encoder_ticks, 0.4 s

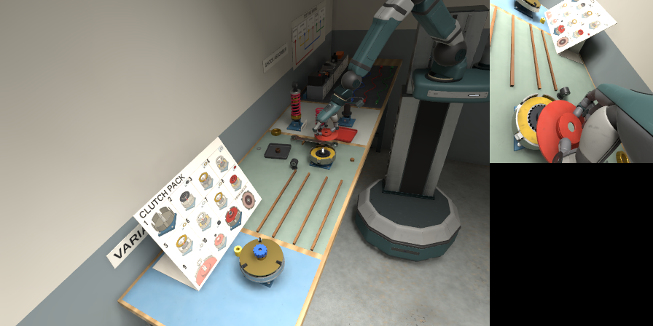R joints 54 35 114 -4 0, 398 -437 117, -1 1 -100, 59 -81 -1, 24, tips 16 20 107, 17 73 108, 7 44 63. Torso joints 667. Base. Camera 1515 -279 809, -72 -36 -59, -36 92 -13
2661,2442,3342,1997,2045,24,16,20,107,17,73,108,7,44,63,667,0,0,2048

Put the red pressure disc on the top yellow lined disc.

2628,2521,3263,1992,2050,9,17,37,101,19,57,101,7,44,63,667,0,0,2048
